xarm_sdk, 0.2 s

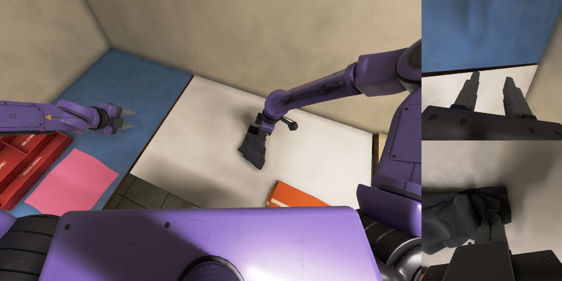R 469 -230 801, 0 0 -100, 94 -35 0, 6. L 474 302 920, 52 -25 -82, 74 -35 57, 42. Base. Camera 112 -1 1461, 44 -1 -90, -2 -100 0
right.set_servo_cartesian([469.4, -229.8, 800.7, 179.9, -0.1, 69.7])
right.set_gripper_position(58)
left.set_servo_cartesian([473.8, 302.4, 919.5, 144.9, 0.2, 64.9])
left.set_gripper_position(377)
base.move(0.0, 0.0, 0.0)

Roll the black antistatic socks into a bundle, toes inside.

right.set_servo_cartesian([465.6, -228.7, 799.7, 180.1, 0.0, 69.8])
right.set_gripper_position(9)
left.set_servo_cartesian([474.0, 302.3, 919.2, 144.9, 0.2, 64.9])
base.move(-0.1, 0.0, 0.0)
